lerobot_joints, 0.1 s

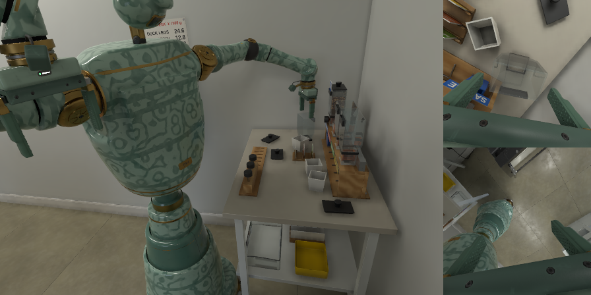R joints -35 99 85 132 -119 156 172, 250 -341 456, 0 0 -100, 0 -100 0, 110. L joints 47 93 -69 66 127 -79 -145, 283 710 151, 0 -1 -100, -68 73 -1, 109. Torso joints 387. Base. Camera 730 -490 610, -58 68 -45, 79 61 -10
{"right_j1.pos": -35.4, "right_j2.pos": 98.7, "right_j3.pos": 84.5, "right_j4.pos": 132.1, "right_j5.pos": -119.3, "right_j6.pos": 156.0, "right_j7.pos": 172.4, "right_grip.pos": 100, "left_j1.pos": 46.7, "left_j2.pos": 93.3, "left_j3.pos": -68.9, "left_j4.pos": 66.1, "left_j5.pos": 126.9, "left_j6.pos": -78.8, "left_j7.pos": -144.6, "left_grip.pos": 99, "t1.pos": 386.8, "forward.pos": 0.0, "left.pos": 0.0, "turn_left.pos": 0.0}

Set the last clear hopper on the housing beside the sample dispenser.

{"right_j1.pos": -35.4, "right_j2.pos": 98.7, "right_j3.pos": 84.5, "right_j4.pos": 132.1, "right_j5.pos": -119.4, "right_j6.pos": 156.0, "right_j7.pos": 172.4, "right_grip.pos": 100, "left_j1.pos": 45.7, "left_j2.pos": 91.8, "left_j3.pos": -69.9, "left_j4.pos": 64.6, "left_j5.pos": 126.4, "left_j6.pos": -76.6, "left_j7.pos": -145.8, "left_grip.pos": 99, "t1.pos": 386.7, "forward.pos": -0.1, "left.pos": -0.1, "turn_left.pos": 0.0}
